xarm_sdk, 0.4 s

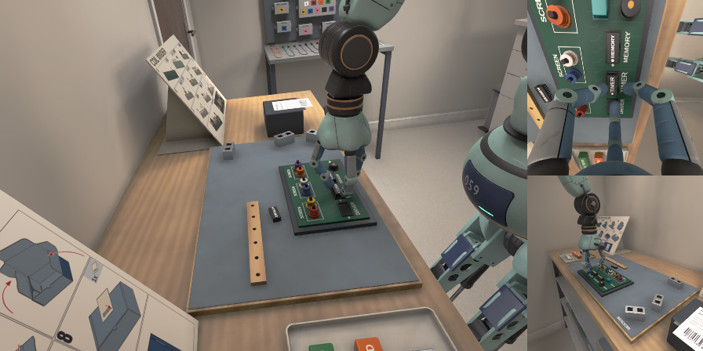R 388 27 57, 0 0 -100, -88 47 0, 27, tips 0 -21 146, 19 11 146, -18 10 146. Base. Camera 545 551 417, -1 -85 -52, -99 7 -9
arm.set_servo_cartesian([387.9, 27.4, 57.0, -179.7, 0.0, -118.2])
arm.set_gripper_position(159)
arm.move_thumb(0.0, -21.2, 146.3)
arm.move_index(18.7, 10.8, 146.2)
arm.move_middle(-18.4, 10.2, 146.4)
base.move(0.0, 0.0, 0.0)

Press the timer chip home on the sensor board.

arm.set_servo_cartesian([374.8, 28.3, 45.8, -179.8, 0.0, -118.2])
arm.set_gripper_position(160)
arm.move_thumb(0.0, -20.5, 146.3)
arm.move_index(18.8, 11.2, 146.3)
arm.move_middle(-18.6, 10.2, 146.4)
base.move(0.1, 0.1, 0.0)
